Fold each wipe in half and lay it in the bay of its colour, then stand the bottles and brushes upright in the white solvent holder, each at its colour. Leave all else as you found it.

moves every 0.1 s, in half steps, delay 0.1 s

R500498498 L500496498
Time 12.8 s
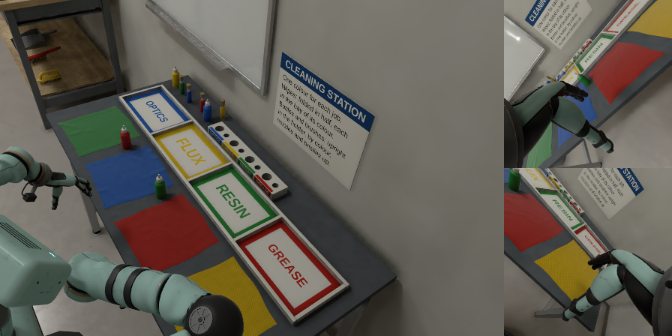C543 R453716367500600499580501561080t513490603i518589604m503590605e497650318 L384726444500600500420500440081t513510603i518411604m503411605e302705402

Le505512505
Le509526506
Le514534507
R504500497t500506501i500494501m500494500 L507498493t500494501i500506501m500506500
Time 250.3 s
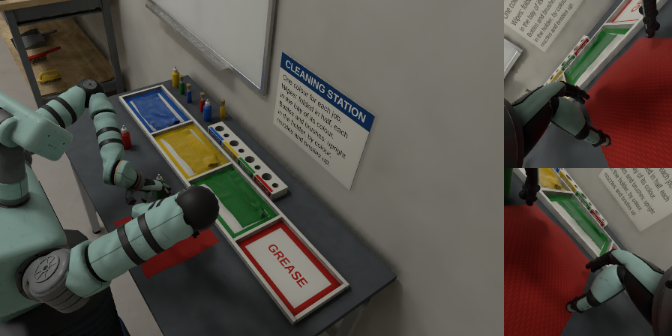C543 R463754434500600500580500560070t513498605i517579607m503582605e482657383 L438754469500600500419500441073t513503604i518418605m503418605e384681515

R495534495i500503498 L493534495e509524496
R497530496i500503498e498522521 L497530496
R500524498t500506501i500504499m500498500e494508522 L500524498
R498520498t500513501i500499500m500496500e489504525 L498520498
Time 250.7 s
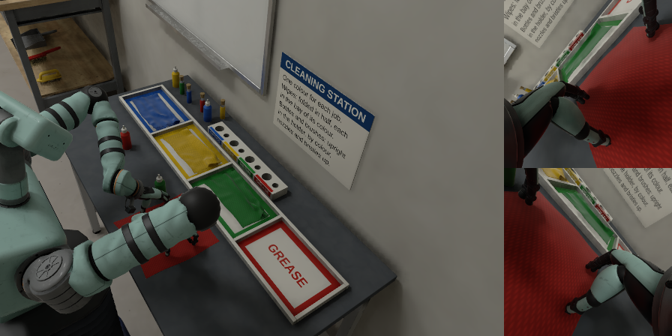C543 R462762433500600500580500560071t513497605i517579607m504582605e483663387 L437762468500600500419500441073t513503604i518418605m503418605e385687514

R498516498t501520501i500495501m500493500e483498528 L498516498
R498508500t500494499i501504498m500502500e476488531 L500510498
R498506498i501507497e484492522
Rt500484498i501507496e497506507
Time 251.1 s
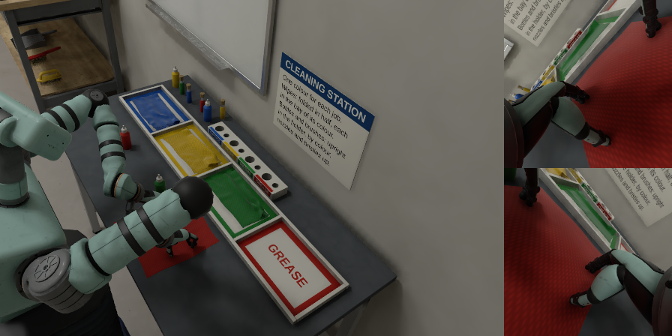C543 R462765433500600501580500560057t512508606i517578607m504579605e479661394 L437765468501600500419501441073t513503604i518418605m503417605e386690514

Rt501483498i501506496 Lt500501500
Rt501484497i501505495
Rt501498499i500501499m500497501 Lt500497500i500503500m501504501
Rt500510500i500492501m500491501 Lt500492500i500508500m501509501
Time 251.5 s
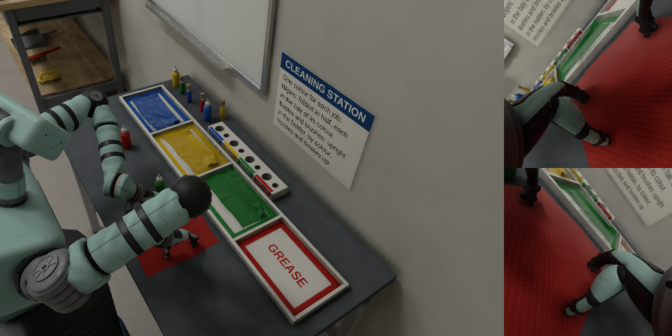C543 R462765433500600501580499560077t513493604i518583603m504582604e478661394 L437765468501600500419501441073t513503605i518418605m503417605e386690514

Rt500515501i500487502m500487501 Lt500488500i500512500m501513501
Rt500515501 Lt500487500i500511500m500505501
Rt500507500i500493500m500499500 Lt501484500i500508500m500507500
Rt500502500i500499500 Lt502469496i499516498m500514499
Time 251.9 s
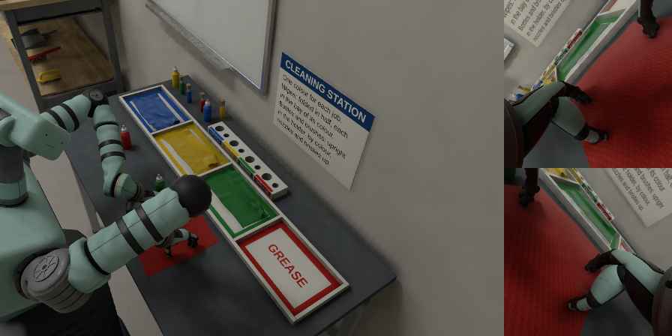C543 R462765433501600501580499560061t513502604i518572605m504579605e478661394 L437765468501600500419501441059t512496604i518430605m503419605e386690514

Rt501517500i499490500m500493500 Lt504457489i499524495m501520498
Rt502532496i499481498m500486500 Lt504459487i499524494m501519497
Rt503543489i499474494m500482498 Li500516495m500517497
Rt504541487i500478493m500482498 Lt500497500i500506499m500514499
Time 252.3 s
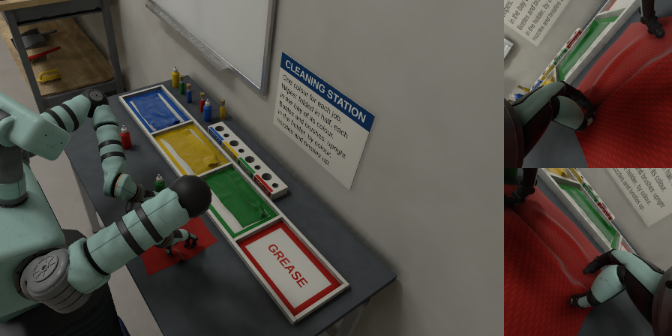C543 R462765433500600500580500560038t513515604i517557604m504575605e478661394 L437765468500600500419500441002t515458596i517452601m504436603e386690514

Rt502524490i500486495m500483497 Lt498526509i501487504m500500503
R497500495t500506498i500493499m500486499 Lt498530507i501481503m500489503
Rt499500501i500496500m500493500 Lt499526505i501477503m500487503
Rt499496502i500498501m500499501 Lt499519502i501480501m500487502
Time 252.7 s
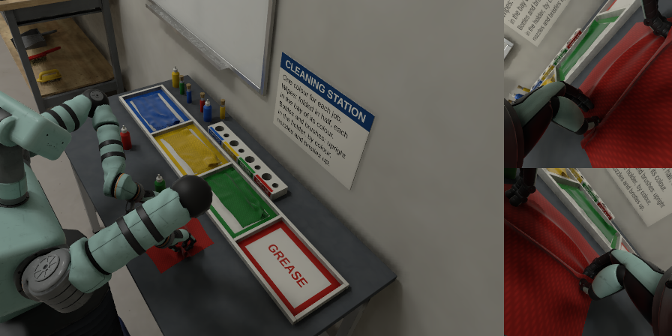C543 R462765433500600500580499560005t515536600i517548602m504558603e478661394 L437765468500600500419500441024t513477603i518442604m504438604e386690514

Rt499495502i500499501m500499501 Lt500514501i500484500m500489502
R500498500t499495502i500500501m500499501 L500498500500500500500t500515500i500489499m500491501
Lt500515500i500501500
Rt500499501i500500501 Lt500511499i500507500
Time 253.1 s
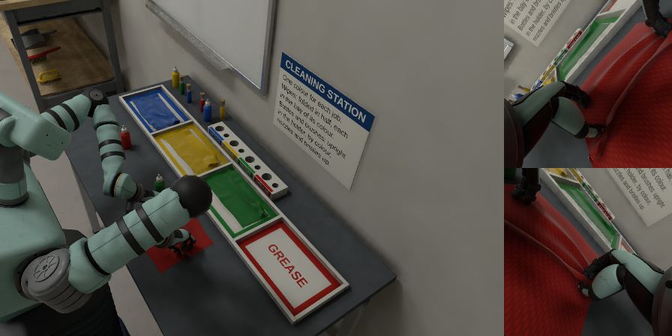C543 R462765433500600500580500560009t513531602i518547603m504557604e478661394 L437765468501600500419501441051t513490604i518424605m504430606e386690514

Rm500500501 Li500508500
Lt500504500i500505500m500498500
R500500498m500499500 Lt500502500
Rt500499500m500499500 Lm500499500
Rt500498501 Lt500500501m499500500
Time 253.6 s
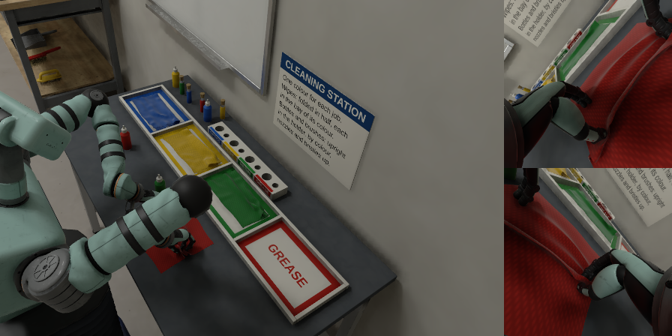C543 R462765433500600500580500560009t513530603i517546604m504557604e478661394 L437765468501600500419501441051t513494604i518432605m504428605e386690514

Rt500504499i500497499m500498500 L500498498t500505500i500496500m500496500
Rt502517494i499490496m500493499 L500496498t500505500
R498500500t504528485i499482490m500489496 L498492498m500498500
Rt504529483i499480489m500488496 L498486498t500503500m500502500
Rt505529483i499479489m500492497 L498482498t500499500
